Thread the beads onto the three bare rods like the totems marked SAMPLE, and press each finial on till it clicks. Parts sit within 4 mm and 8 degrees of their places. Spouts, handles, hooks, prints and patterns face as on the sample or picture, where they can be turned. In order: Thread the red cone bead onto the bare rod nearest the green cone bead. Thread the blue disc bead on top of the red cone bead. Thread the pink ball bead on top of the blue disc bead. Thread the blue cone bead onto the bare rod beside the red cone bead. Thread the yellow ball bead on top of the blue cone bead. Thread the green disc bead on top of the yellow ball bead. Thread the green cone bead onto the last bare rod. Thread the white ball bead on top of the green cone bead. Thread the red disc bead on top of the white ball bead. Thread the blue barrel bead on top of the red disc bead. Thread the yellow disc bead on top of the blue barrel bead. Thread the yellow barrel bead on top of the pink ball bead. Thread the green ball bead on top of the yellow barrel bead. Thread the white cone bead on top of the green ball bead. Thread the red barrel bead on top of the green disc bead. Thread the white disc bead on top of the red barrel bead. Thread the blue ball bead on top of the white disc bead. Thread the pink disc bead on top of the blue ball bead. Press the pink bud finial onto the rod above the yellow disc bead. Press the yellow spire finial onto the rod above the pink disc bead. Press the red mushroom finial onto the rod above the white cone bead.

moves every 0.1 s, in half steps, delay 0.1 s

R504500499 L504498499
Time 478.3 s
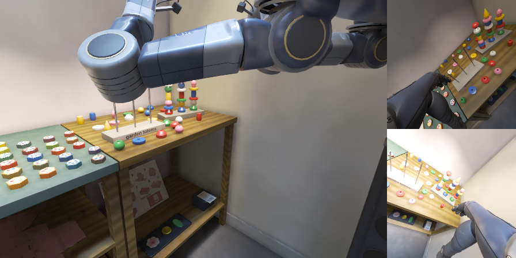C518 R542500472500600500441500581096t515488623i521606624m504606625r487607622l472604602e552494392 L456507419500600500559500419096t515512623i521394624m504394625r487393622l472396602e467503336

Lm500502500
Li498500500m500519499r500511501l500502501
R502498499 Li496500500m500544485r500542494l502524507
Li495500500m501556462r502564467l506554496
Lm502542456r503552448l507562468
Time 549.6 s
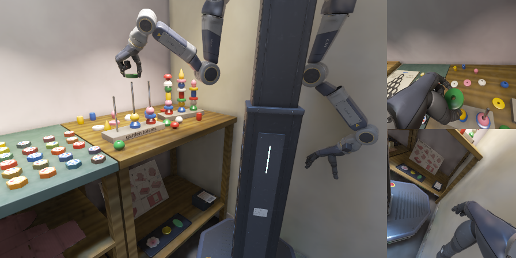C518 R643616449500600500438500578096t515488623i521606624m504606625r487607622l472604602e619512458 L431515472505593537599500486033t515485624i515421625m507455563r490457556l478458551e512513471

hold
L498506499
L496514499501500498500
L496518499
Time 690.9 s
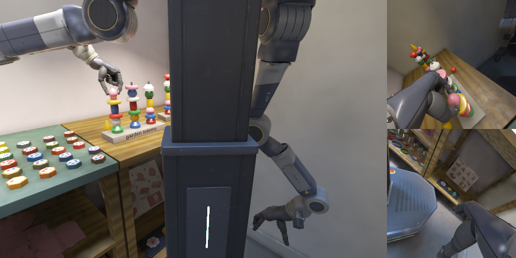C518 R573656398500600500420500560096t515488623i521606624m504606625r487607622l472604602e548551401 L416532456512598483420499440017t515476624i516436625m507455562r490457556l478459551e376494378

L501518498
L501508498
L501504498
L501504498
hold
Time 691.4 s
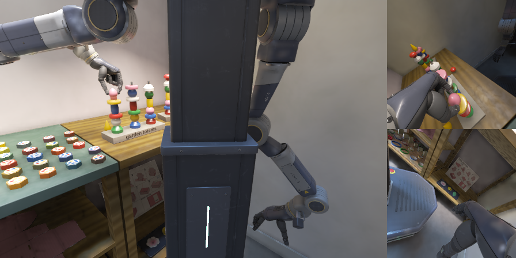C518 R573656398500600500420500560096t515488623i521606624m504606625r487607622l472604602e548552402 L416531456512598482420499441016t515476624i516436625m507455562r490457556l478459551e376493378

Lt505458482i508539479
L501504498
Lt505459483i508539480
Lt504468489i506530487
L501504498t501489498i502511497
L501502498t500501500i500499500
Lt500502500i500498500
Lt500503500i500497500
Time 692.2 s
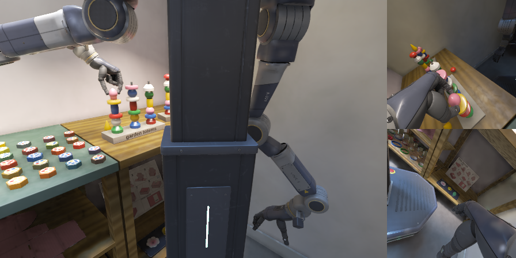C518 R573656398500600500420500560096t515488623i521606624m504606625r487607622l472604602e548552402 L416531456512598482420499441019t515478624i515434625m507455562r490457556l478459551e376494378

Lt500503500i500496500
L500502500t500510500i500487500m500501505r500500503l500500503
L489504507502496501500t500515500i500480500m500502507r500501504l500501503
L476510518502492501500t500517500i500480500m499501508r500502507l501502506
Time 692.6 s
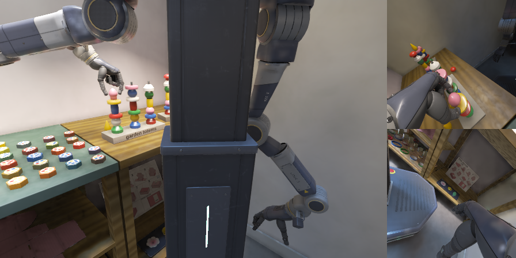C518 R573656398500600500420500560096t515488623i521606624m504606625r487607622l472604602e548552402 L416532457512598482420499440030t515485624i515425625m507456565r490458558l478459552e376494378

L462520534500484500500t500511500m499500506r500501504e500504515
L454532549500478500500m500500505r500499503l500500503e500506521
L455544557502472501500m500500503r500500502l500500502e503514526
L463554560502472501500r500500502e504522526
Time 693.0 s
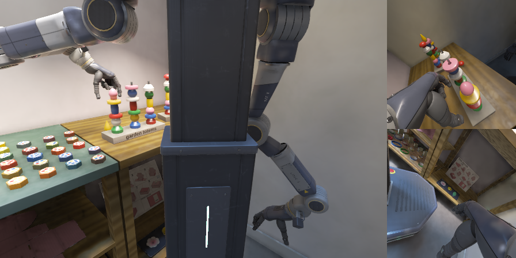C518 R573656398500600500420500560096t515488623i521606624m504606625r487607622l472604602e548552402 L407538466514598484429499430051t515499624i515409625m506456573r490458563l478460557e376495381

L470562549502480501500e506524527
L477566535502490501500r500500501l501500501
L480568517r500501501
L480568502
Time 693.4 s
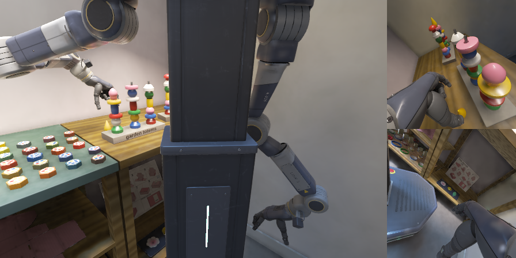C518 R573656398500600500420500560096t515488623i521606624m504606625r487607622l472604602e548552402 L400552476517598487438500422052t515499624i515409625m506456574r490459565l479461559e377500387

L483556495r500501501
L488540492
L494520494e502506499
Le498496499
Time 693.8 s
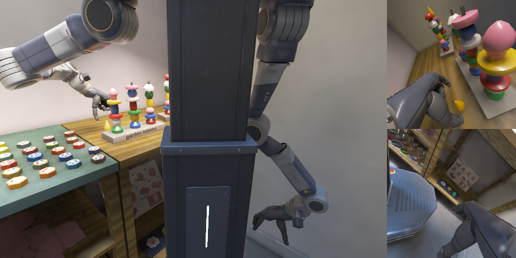C518 R573656398500600500420500560096t515488623i521606624m504606625r487607622l472604602e548552402 L397563475516598487438500422052t515499624i515409625m506456574r490460566l479461559e380507388

hold
hold
L501522498t500495500i500505500
L498544499t500488500i500512500
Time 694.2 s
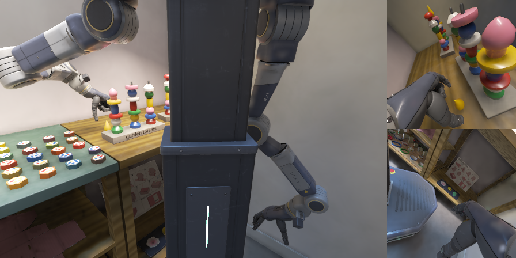C518 R573656398500600500420500560096t515488623i521606624m504606625r487607622l472604602e548552402 L397564475516598487438500422051t515499624i515409625m506456574r490460566l479461559e380506388

L501548498t500488500i500512500
L502540499t500489500i500512500
L502530499t500489500i500512500
L501520498t500491500i500512500e502502507
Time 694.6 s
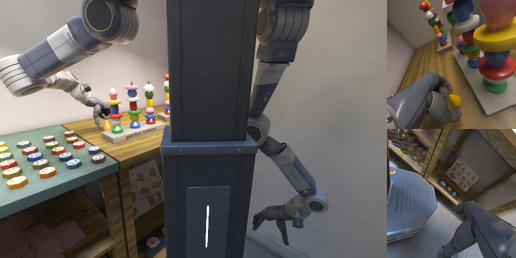C518 R573656398500600500420500560096t515488623i521606624m504606625r487607622l472604602e548552402 L396574475516598487438500422031t515485624i515423625m506456574r490460566l479461559e382511389

L501510498t500491500i500512500e499498504
L501504498t500491500
Lt500490500i500506500
Lt501493498i501509497
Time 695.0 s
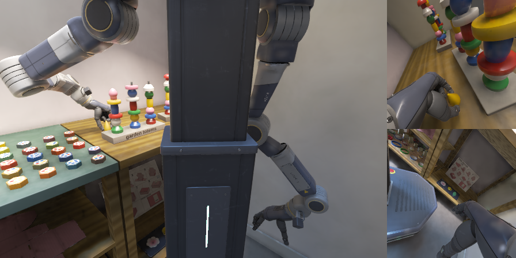C518 R573656398500600500420500560096t515488623i521606624m504606625r487607622l472604602e548552402 L396576475516598487438500422017t515477625i515433626m506456574r490460566l479461559e382512389

Lt502478493i504526490m500500498r500500498l500500498
Lt504464484i508539480m500500497r500500497
Lt505459481i508540478m500500497l501500497
L502498499t505457480i509541477m500500497r500500497
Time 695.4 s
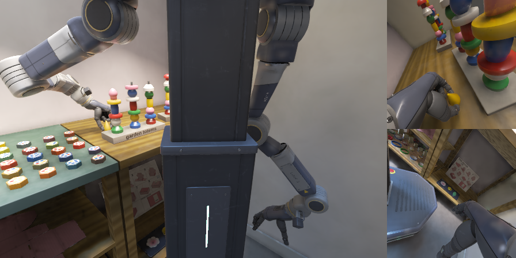C518 R573656398500600500420500560096t515488623i521606624m504606625r487607622l472604602e548552402 L396576475516598487438500422015t515475624i515436625m506456572r490460564l479461558e383512389

L502494499t505458481m500500497r500500497l501499498
L502480499t505459481i509542477m500500497l500500498
L503460497m500500497r500500497l500500498
L506434494500492500500
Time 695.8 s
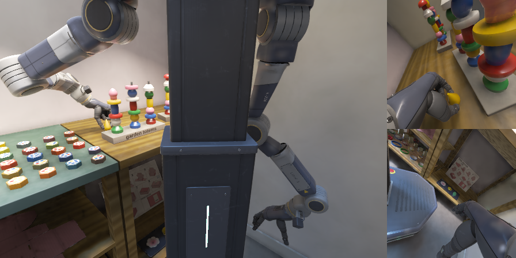C518 R573656398500600500420500560096t515488623i521606624m504606625r487607622l472604602e548552402 L396574476516598487438500422014t515474624i515435625m506456568r490460561l479460555e382512389

L507412490500482500500m500500497r500499497l500499498e484464464
L510400488500472500500e482456455
L514398488500466500500m500500497r500499498l500499498e485456454
L516402488500464500500e486454456
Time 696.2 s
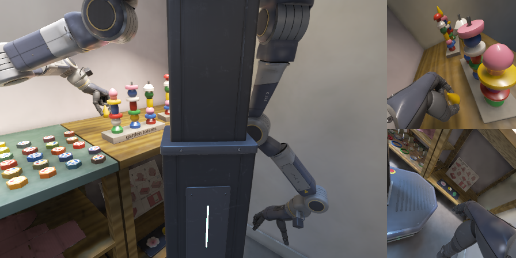C518 R573656398500600500420500560096t515488623i521606624m504606625r487607622l472604602e548551401 L398555474518598490451500413014t515474624i515435625m506456565r490459558l478459553e379504382

L520404489500464500500e488448463
L526404491501464498500m500499499r500499499l500499499e490444470
L531402493501466498500e491440476
L538414493500476500500e492446491
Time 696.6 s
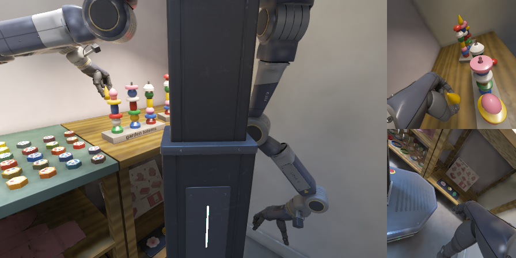C518 R573656398500600500420500560096t515488623i521606624m504606625r487607622l472604602e548551401 L402534472520598496476500403014t515474624i515435625m506456563r490459557l478459551e376493373

L544426494500486500500r499498499e494454500
L555438498e494456513
L568448502e494458525
L580458504e494462534
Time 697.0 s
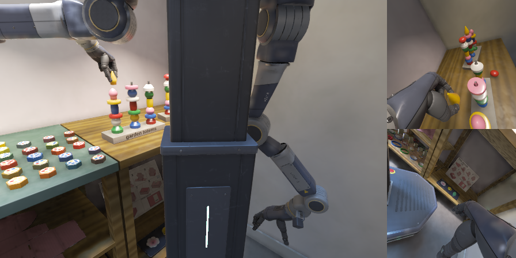C518 R573656398500600500420500560096t515488623i521606624m504606625r487607622l472604602e548552402 L413518472520598497485500401014t515474624i515435625m506455563r490457556l478458551e375482373

L585468503e497464539
L570482503e498474535
L549492503e499486529
L525498499e501492517
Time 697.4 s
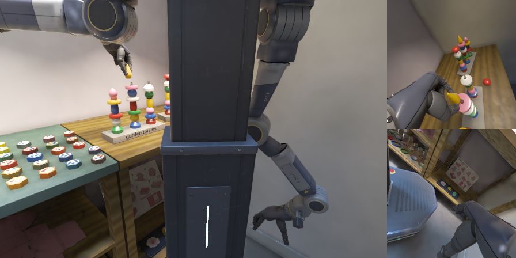C518 R573656398500600500420500560096t515488623i521606624m504606625r487607622l472604602e548552402 L429513473520598497485500401014t515474624i515435625m506455563r489457556l478458551e374474381

L507500498501500498500e500496500
Le501498498
hold
hold
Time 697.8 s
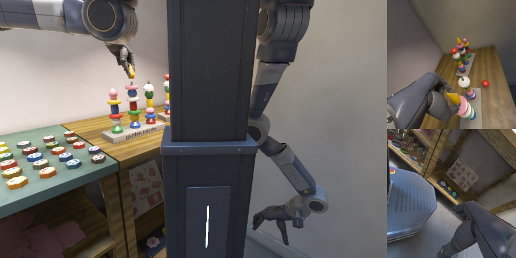C518 R573656398500600500420500560096t515488623i521606624m504606625r487607622l472604602e548552402 L430513473521598497485500401014t515474624i515435625m506455563r489457556l478458551e374473382

hold
hold
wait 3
L501510496
L501522496
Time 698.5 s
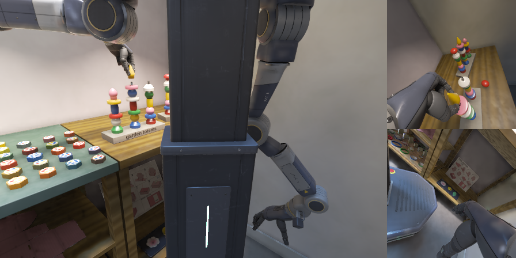C518 R573656398500600500420500560096t515488623i521606624m504606625r487607622l472604602e548552402 L430513473521598497485500401014t515474624i515435625m506455563r489457556l478458551e374473382

L501526498
L501522498
L502512499
hold
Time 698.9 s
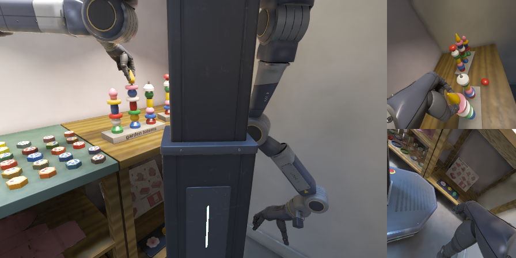C518 R573656398500600500420500560096t515488623i521606624m504606625r487607622l472604602e548552402 L430519473521598497485500401014t515474624i515435625m506455563r489457556l478458551e374476382

hold
hold
L501506498
L501516498
L501520498
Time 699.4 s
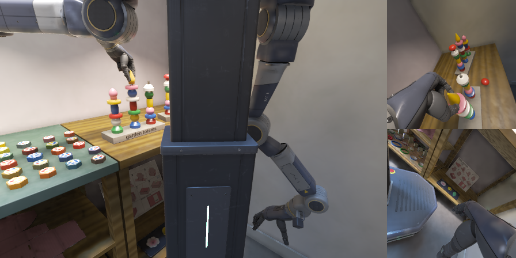C518 R573656398500600500420500560096t515488623i521606624m504606625r487607622l472604602e548552402 L430520473521598497485500401014t515474624i515435625m506455563r489457556l478458551e374477382

L501524496
L501528498
L501530498
hold
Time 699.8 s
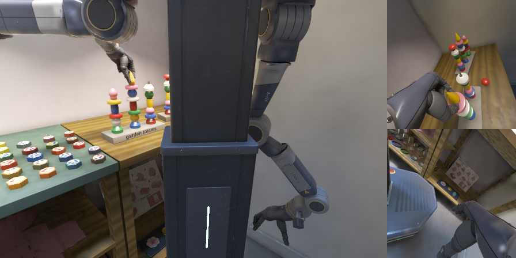C518 R573656398500600500420500560096t515488623i521606624m504606625r487607622l472604602e548551402 L430521473521598499485502401014t515473624i515434625m506455563r489457556l478458551e374478382

hold
L500518500
L501508498
L502506499
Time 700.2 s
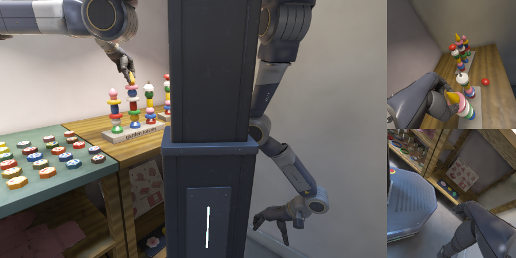C518 R573656398500600500420500560096t515488623i521606624m504606625r487607622l472604602e548552402 L430520473521598499485502401014t515473623i515434625m506455563r489457556l478458551e374478382

L502504499
hold
L502504499
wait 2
L501502498t502478493i504524492
Lt500499500i500501500
Lt500501500i500498500
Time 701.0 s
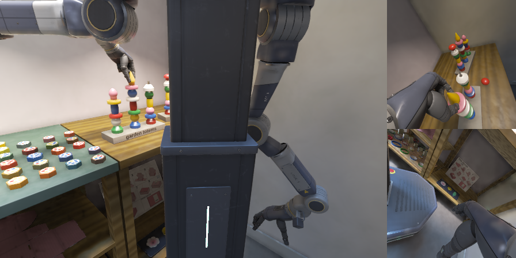C518 R573656398500600500420500560096t515488623i521606624m504606625r487607622l472604602e548552402 L430520473521598498485501401014t515473624i515434625m506455563r489457556l478458551e374478382

L501502498t500502500i500497500
Lt500503500i500497500
L501498498t500508500i500493500m500501503r500501502l500501501
L494484498t500516500i500485500m500501507r501503503l501502505e500486494
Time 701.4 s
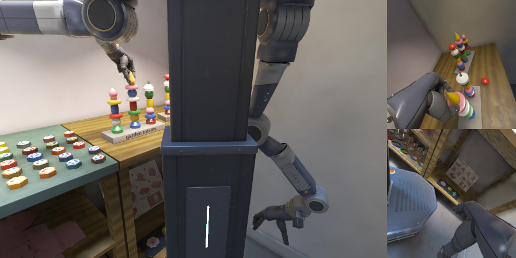C518 R573656398500600500420500560096t515488623i521606624m504606625r487607622l472604602e548552402 L430521473521598497485500401019t515477624i515431625m506455563r489457556l478458551e374478382

L487470496502498501500t500521500i500478500m500502507r500501505l500501503
L487458496501496502500m500501507r500501503l501501506
L495454496501494502500m500500505r500499505l501501504
L517464499501492502500t500503500r500501505
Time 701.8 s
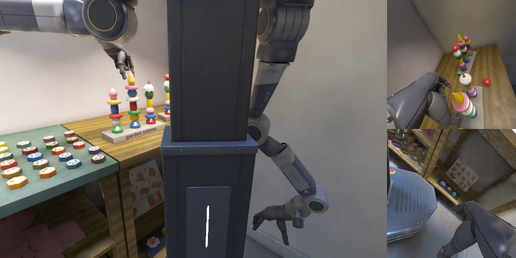C518 R573656398500600500420500560096t515488623i521606624m504606625r487607622l472604602e548552402 L428515473520598498487501401048t515496624i515410626m506457570r490459560l478460555e374475380

L541478502499490502500m500499502l500500502
L570492505499488504500r500500502l500500501e505450552
L592504507501484504500r500500501l500500501e513446579
L603514513501480504500r500500501e518476612
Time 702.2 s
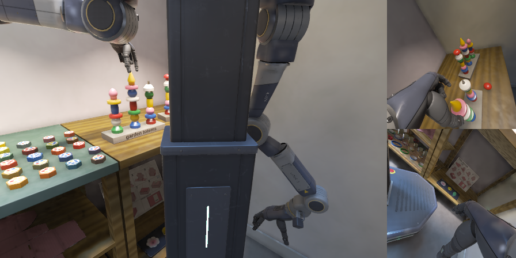C518 R573656398500600500420500560096t515488623i521606624m504606625r487607622l472604602e548552402 L436510473518598500494501400053t515500624i515407625m506456574r490460565l478461559e375467387

L604522517500478506500e528516642
L599530524500478506500
L593536531499476504500
L583546536499476504500
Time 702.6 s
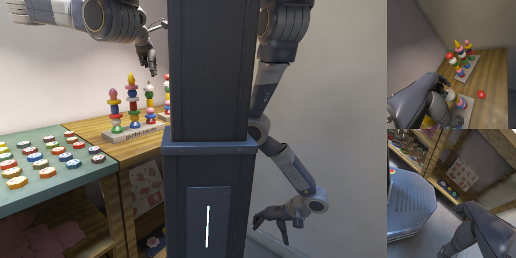C518 R573656399500600500420500560096t515488623i521606624m504606625r487607622l472604602e548552402 L457515477513599502509501400053t515500624i515407625m506456574r490460566l478461559e382465415

L572556539500476506500
L555564538500478506500e576518588
L538570533499482504500e564528564
L522580523499482504500e552542547
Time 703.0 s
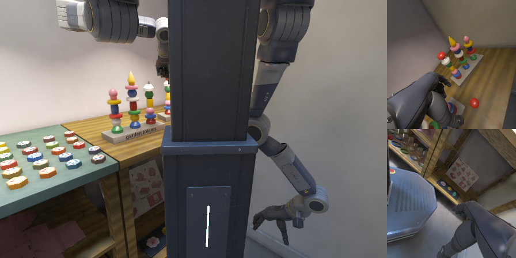C518 R573656398500600500420500560096t515488623i521606624m504606625r487607622l472604602e548552402 L473527486509600503527501404053t515500624i515407625m506456574r490460566l478461559e399467439

L512592516499480504500e547552539
L507600511499480504500e543556532
L502602507499482504500e537560522
L497600503499484504500e531556516
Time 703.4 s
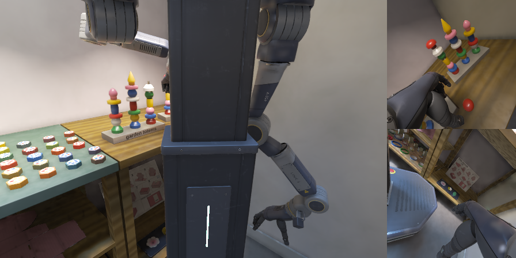C518 R573656398500600500420500560096t515488623i521606624m504606625r487607622l472604602e548552402 L476547491505600503541500409053t515500624i515407625m506456574r490460566l478461559e410477448

Re499500498 L494590500499488504500
L496568499
L496544499
L496522499
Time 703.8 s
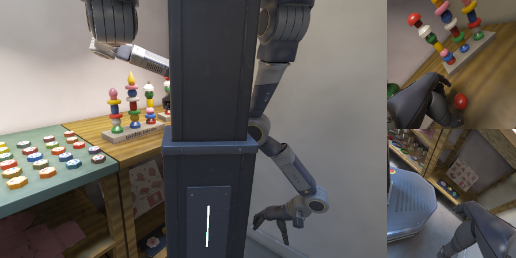C518 R573656398500600500420500560096t515488623i521606624m504606625r487607622l472604602e548552401 L475566492502600502548500412053t515500624i515407625m506456574r490460566l478461559e416488450

L499506498
hold
L501498498
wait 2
L498498499
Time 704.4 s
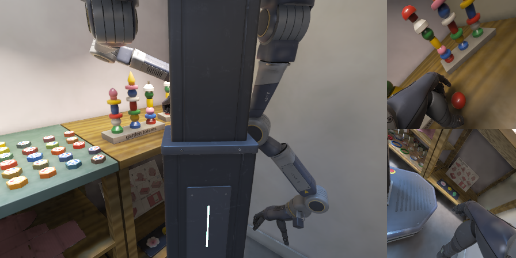C518 R573656398500600500420500560096t515488623i521606624m504606625r487607622l472604602e548552401 L475569492503600502548500412053t515500624i515407625m506456574r490460566l478461559e416490450

hold
hold
hold
L498514499t500491500i500508500
L496530501501498498500t500487500i500512500
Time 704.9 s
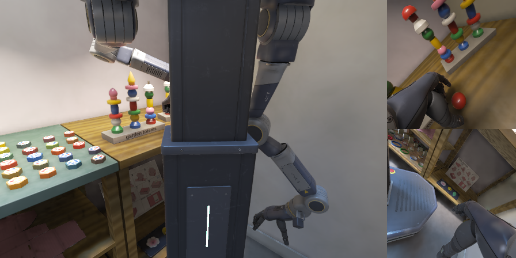C518 R573656398500600500420500560096t515488623i521606624m504606625r487607622l472604602e548552401 L475569492503600502548500412053t515500624i515407625m506456574r490460566l478461559e416490450

L498530499t500487500i500511500
L499522498t500488500i500511500
L501510498t500490500i500512500
L501504498t500491500i500512500
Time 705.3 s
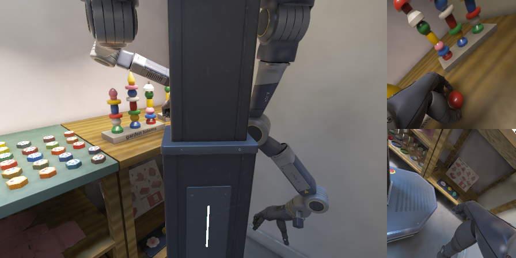C518 R573656398500600500420500560096t515488623i521606624m504606625r487607622l472604602e548552401 L475575492503600502549500413033t515486624i515420626m506456574r490460566l478461559e416494449

Lt500504500i500502500
Lt501487497i502516496m500500499r500500499l501500499
Lt503470491i505531489m500500497r500500497l501500497
Lt505456483i507541482
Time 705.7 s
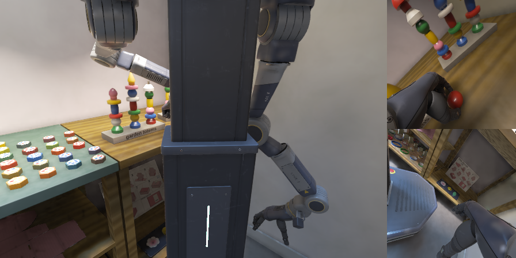C518 R573656398500600500420500560096t515488623i521606624m504606625r487607622l472604602e548552401 L475576492503600502549500413027t515483624i515427625m506456574r490460566l479461559e416494449

Lm500500497r500500497
Lt505456483i507542482m500500497r500500497l501500498
L499498498i507542481m500500497l501500498
L499484498m500500497r500500497l500500498e501484504
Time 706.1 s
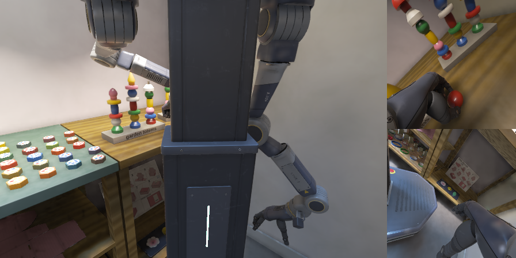C518 R573656398500600500420500560096t515488623i521606624m504606625r487607622l472604602e548552401 L475576492503600502549500413024t515480624i515428625m507456570r490460562l479461556e416494449

L501462498t504458483i507541482m500500497r500500497l500500498
L502434499502506501500t503463486i506538484m500500497l500500498
L502408501500514500500t503466488i506536486m500500497r500499497l500499498e476448495
L498394501500520500500t503468489i504535487m500500497l500499498e469430491
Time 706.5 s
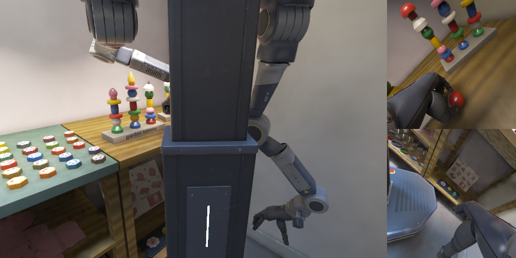C518 R573656399500600500420500560096t515488623i521606624m504606625r487607622l472604602e548552402 L475568492503600502548500412020t515478624i516429625m507456566r490460559l479461554e415489450

L492390500500524500500t504469490i505533488m500499498e464426481
L484390497500526500500t503471491i505530490m500499498r500499499l500499499e455430470
L473392498500526500500t503472491i503528490e452436460
L463400497500526500500t502475493i504524492r499499499l500499499e447440448
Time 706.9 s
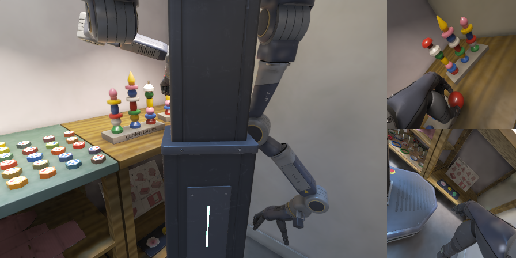C518 R573656398500600500420500560096t515488623i521606624m504606625r487607622l472604602e548552401 L473544493504600502532500405022t515479624i514430625m507455563r490459557l478459552e406474446

L457406495500524500500t502477494i502523493r499499499e443444439
L448414492500520500500t502475493i502524492r499498499e448464436
L438424491500514500500i503523493e441496432
L428438489500508500500t503474492i503524492r500499500e446526436
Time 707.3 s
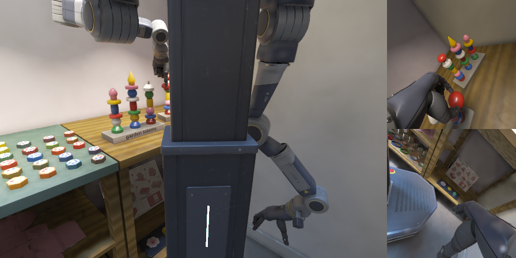C518 R573656399500600500420500560096t515488623i521606624m504606625r487607622l472604602e548552402 L464524492503600501515501401022t515480624i515430625m507455562r490458556l478458551e394462433

L422450487t503472492i505526491e452534437
L435470488
L455488490t502471491i504527490
L479496494t503469490i503529489
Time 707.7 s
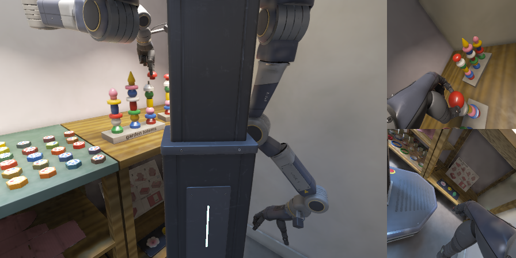C518 R573656398500600500420500560096t515488623i521606624m504606625r487607622l472604602e548551401 L448513490504600501511501401022t515479624i517430625m507455562r490457556l478458551e383467419

L495498496t504467489i503531488
hold
Lt504466488i502532487
hold
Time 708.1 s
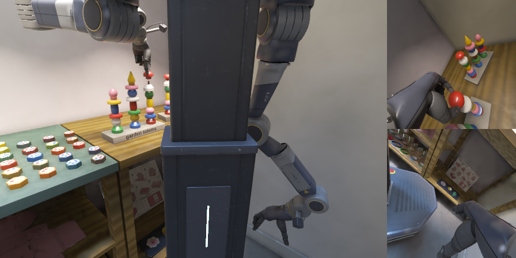C518 R573656398500600500420500560096t515488623i521606624m504606625r487607622l472604602e548552401 L445513489504600501511500401022t515479624i516430625m507455562r490457556l478458551e382468416

hold
Lt508463486i497536483
Lt512461484i495539480
Lt514458482i498542478
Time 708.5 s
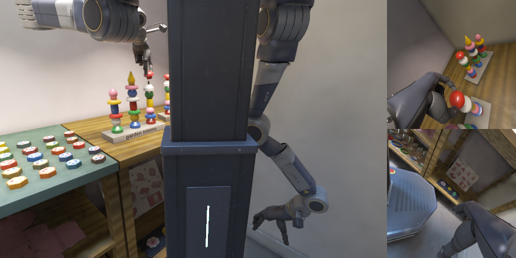C518 R573656398500600500420500560096t515488623i521606624m504606625r487607622l472604602e548552401 L445513489504600501511500401020t510477623i525431626m507455562r490457556l478458551e382468416

Lt511460484i504539482
Lt506464487i505534486
Lt501468489i505530489
L501500498498500499500t498473492i504525492
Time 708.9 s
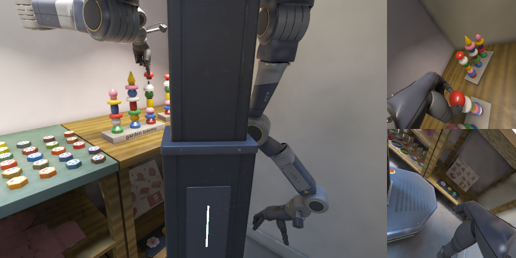C518 R573656398500600500420500560096t515488623i521606624m504606625r487607622l472604602e548552401 L445513489504600501511500401021t522479624i514431625m507455562r490457556l478458551e382468416

L500504500496500501500t497476493i503523493
L499510502496500501500t499473492i499526491
L499512502i503525492
L498514499t499475493i504524493
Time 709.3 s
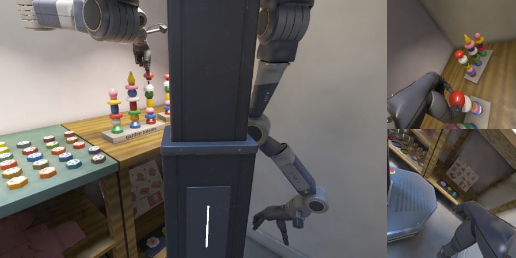C518 R573656398500600500420500560096t515488623i521606624m504606625r487607622l472604602e548552401 L445515490503600498511498401021t520479624i514430625m507455562r490457556l478458551e382468417

L499516498
L501514498500500500500
hold
hold
